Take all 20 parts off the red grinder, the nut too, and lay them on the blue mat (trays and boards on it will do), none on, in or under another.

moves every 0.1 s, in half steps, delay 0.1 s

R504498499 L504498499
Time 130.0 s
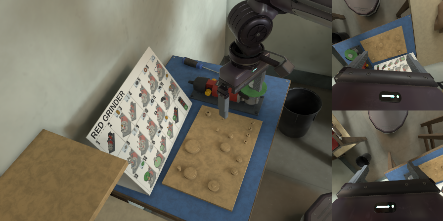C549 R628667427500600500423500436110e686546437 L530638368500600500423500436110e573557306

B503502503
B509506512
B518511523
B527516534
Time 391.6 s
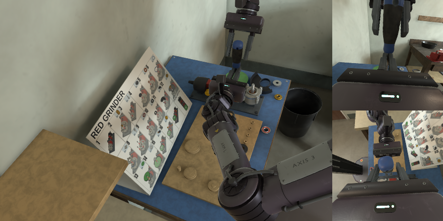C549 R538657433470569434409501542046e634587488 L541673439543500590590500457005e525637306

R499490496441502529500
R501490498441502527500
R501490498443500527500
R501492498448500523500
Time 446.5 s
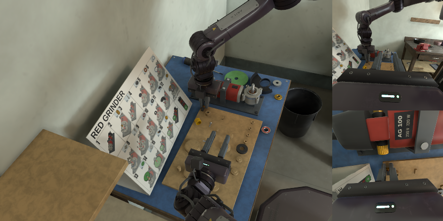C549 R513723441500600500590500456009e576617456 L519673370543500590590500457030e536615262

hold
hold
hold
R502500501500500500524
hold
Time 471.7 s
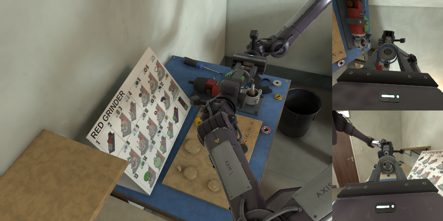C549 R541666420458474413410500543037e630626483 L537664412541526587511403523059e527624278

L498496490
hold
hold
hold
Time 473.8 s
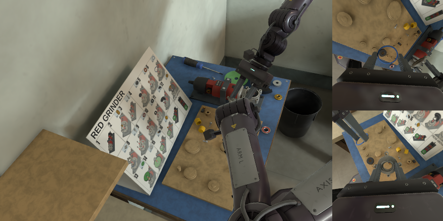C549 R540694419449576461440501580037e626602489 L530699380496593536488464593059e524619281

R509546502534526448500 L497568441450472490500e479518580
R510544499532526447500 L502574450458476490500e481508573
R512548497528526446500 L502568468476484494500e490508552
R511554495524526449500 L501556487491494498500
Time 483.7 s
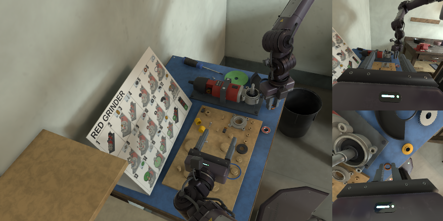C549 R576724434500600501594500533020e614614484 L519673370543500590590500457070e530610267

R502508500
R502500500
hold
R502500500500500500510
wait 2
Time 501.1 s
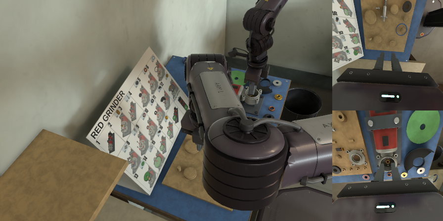C549 R558707443500600500543500590019e604596483 L507678361500600500590500457019e516581293

hold
hold
R502510500
R502524500
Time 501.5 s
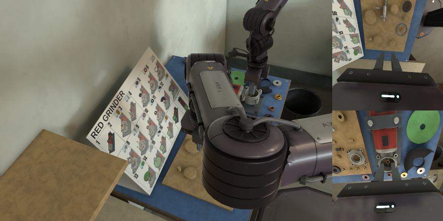C549 R558708443500600500543500590019e604596483 L507678361500600500590500457019e516581294

R502528500
R500526500
R502524500e497524497
R502522500e500524498
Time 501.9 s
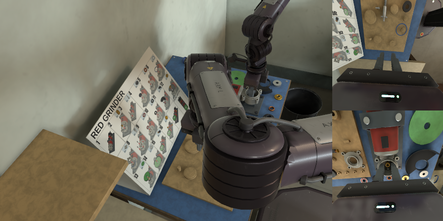C549 R558714443500600500543500590019e603600482 L507678361500600500590500457019e516581294

R502514500e500512500
Re498506499
hold
hold
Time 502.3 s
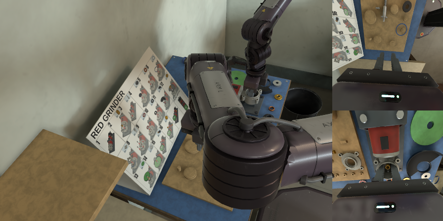C549 R558716443500600500543500590019e603602482 L507678361500600500590500457019e516581294

R502498500500500500481
hold
R502498500
hold
R501496498
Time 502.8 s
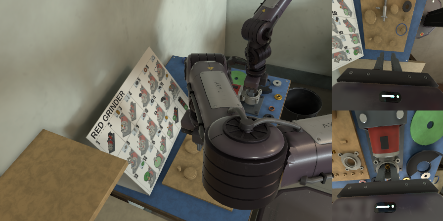C549 R558716443500600500543500590012e603602482 L507678361500600500590500457019e516581294

R501486498
R502474500
R502462500
R503452497
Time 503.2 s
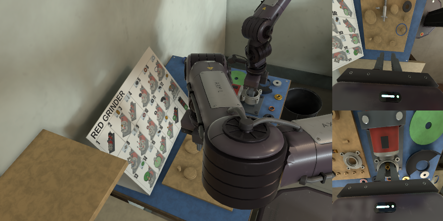C549 R558713443500600500543500590012e604600483 L507678362500600500590500457019e516581294

R502432491
R502424477
R503464437
R503518398e425516463
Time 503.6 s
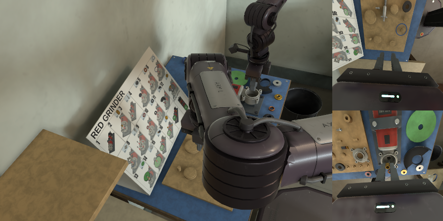C549 R558699439499600500543500590012e604595483 L507678362500600500590500457019e516581294

R502554386
R501568399
R503570429
R505564462
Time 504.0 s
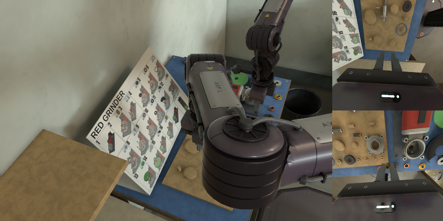C549 R558711416501600500543499590012e587605471 L507678361500600500590500457019e516581294

R505548486
R504530499
R502514501
hold
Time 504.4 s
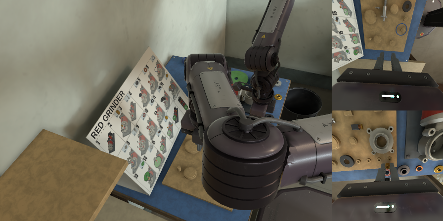C549 R559721414500600500543500590012e586611469 L507678361500600500590500457019e516581294

hold
R502498500
R502498500500500500513
hold
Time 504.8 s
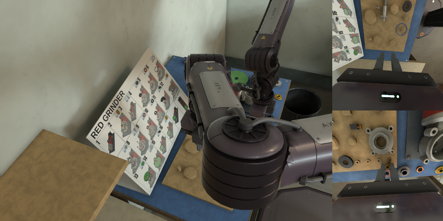C549 R558721413500600500543500590012e586611469 L507678361500600500590500457019e516581294

hold
hold
R502496500
R502480500
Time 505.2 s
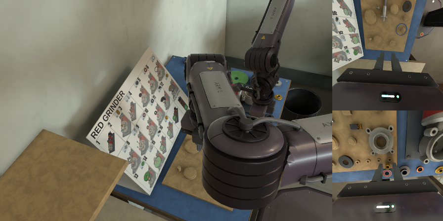C549 R558720413500600500543500590025e586610469 L507678361500600500590500457019e516581294

R502458501
R500434502
R499416504e506450517
R489410515e508442515
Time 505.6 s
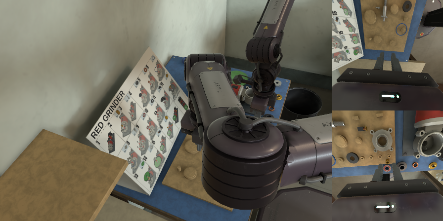C549 R558707414500600500543500590025e587603472 L507678361500600500590500457019e516581294

R476412529 L502498500
R463422540
R453434551
R449440558e515456509
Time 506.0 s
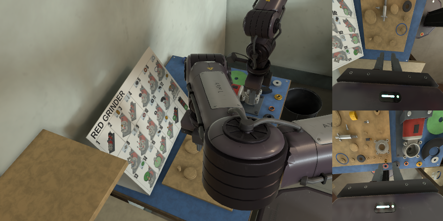C549 R550690422500600500543500590025e591592476 L507678361500600500590500457019e516581294

R447444559e509448502
R447444559e505448497
R446444557
R448444556e497460488
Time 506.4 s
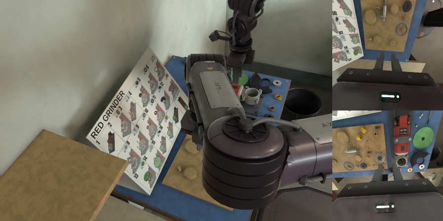C549 R539679434500600500543500590025e593583476 L507678361500600500590500457019e516581294

R454450553e494456485
R461458541e492468485
R474472527
R489486515
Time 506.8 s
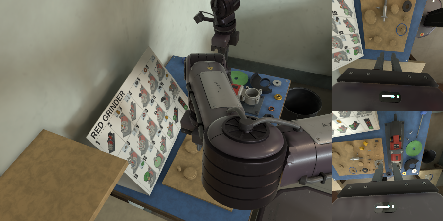C549 R529669445500600500543500590025e593575473 L507678361500600500590500457019e516581294

hold
hold
hold
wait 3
R504500501
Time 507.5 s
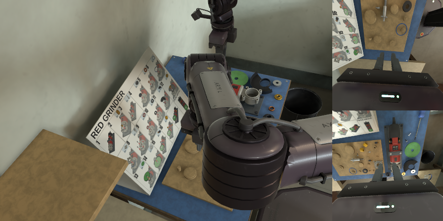C549 R528668445500600500543500590025e593574473 L507678361500600500590500457019e516581294

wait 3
R502500500500500500540 L502498500500500500540
R502498500500500500540 L502498500500500500540
R502498500500500500540 L502498500500500500540
R502498500500500502540 L502500500500500500540
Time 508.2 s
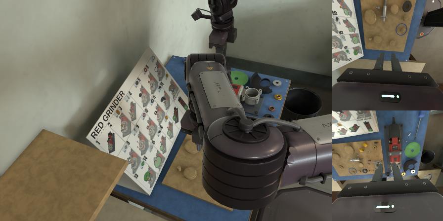C549 R528668446500600500543500590025e593574473 L507678361500600500590500457019e516581294

R504500499500500502540 L502500500500500500540
R504498499500500500540 L504498499500500500540
R502498500500500500540 L504498499500500500540
R502498500500500500537 L502498500500500500540
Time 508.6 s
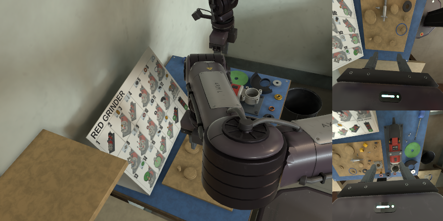C549 R528668446500600500543500590080e593574474 L507678361500600500590500457059e516581294

L502498500500500500540
L502498500500500500533
hold
hold
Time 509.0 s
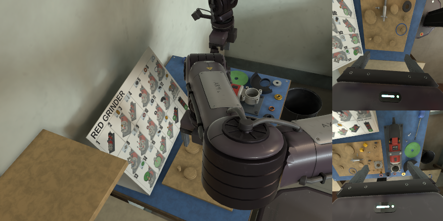C549 R528668446500600500543500590110e593574474 L507678361500600500590500457110e516581294

hold
hold
hold
hold
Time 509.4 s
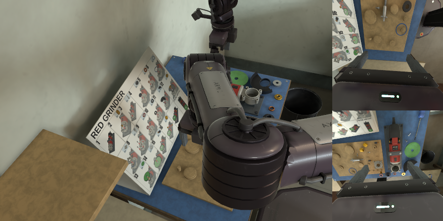C549 R528668446500600500543500590110e593574474 L507678361500600500590500457109e516581294

hold
hold
hold
hold
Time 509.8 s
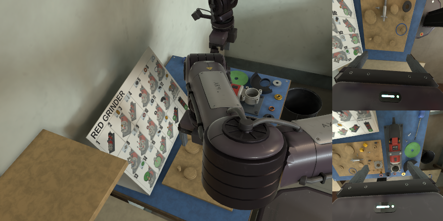C549 R528668446500600500543500590110e593574474 L507678361500600500590500457109e516581294

done
